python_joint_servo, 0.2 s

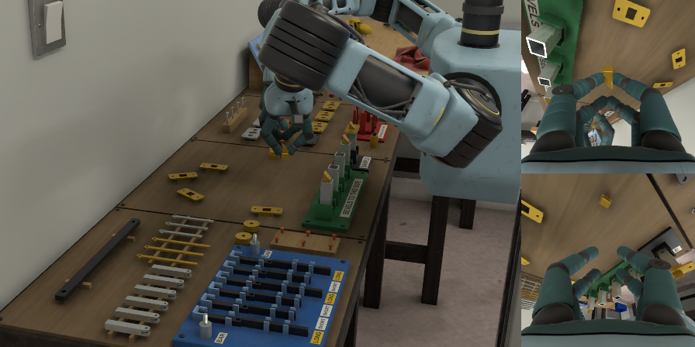R joints 117 52 -109 111 -61 84 14, 405 -160 101, -16 17 -97, -75 -66 1, 23, tips 18 -20 131, 19 20 131, -19 20 131, -19 -20 131. L joints 125 36 -108 124 -72 57 107, 377 9 116, 15 -33 -93, 92 39 1, 6, tips 19 11 131, 19 -12 131, -19 -7 128, -19 5 128. Torso joints 585. Base. Camera 90 1297 573, 23 -90 -37, -97 -26 2
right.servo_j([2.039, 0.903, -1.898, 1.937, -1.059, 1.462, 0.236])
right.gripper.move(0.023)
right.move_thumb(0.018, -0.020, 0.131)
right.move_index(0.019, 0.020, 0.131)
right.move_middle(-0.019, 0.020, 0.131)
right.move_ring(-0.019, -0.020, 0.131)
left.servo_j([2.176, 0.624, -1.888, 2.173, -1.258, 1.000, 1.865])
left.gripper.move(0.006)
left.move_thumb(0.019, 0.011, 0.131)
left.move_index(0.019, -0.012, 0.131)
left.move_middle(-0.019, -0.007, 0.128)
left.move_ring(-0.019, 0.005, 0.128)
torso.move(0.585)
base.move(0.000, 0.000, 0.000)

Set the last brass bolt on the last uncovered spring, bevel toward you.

right.servo_j([2.038, 0.940, -1.969, 1.894, -1.116, 1.369, 0.480])
right.move_index(0.019, 0.019, 0.131)
right.move_ring(-0.019, -0.019, 0.131)
left.servo_j([2.162, 0.657, -1.795, 2.310, -1.176, 1.016, 1.698])
left.gripper.move(0.000)
left.move_thumb(0.019, 0.000, 0.126)
left.move_index(0.019, 0.006, 0.123)
left.move_middle(-0.019, 0.004, 0.123)
left.move_ring(-0.019, -0.005, 0.123)
torso.move(0.586)
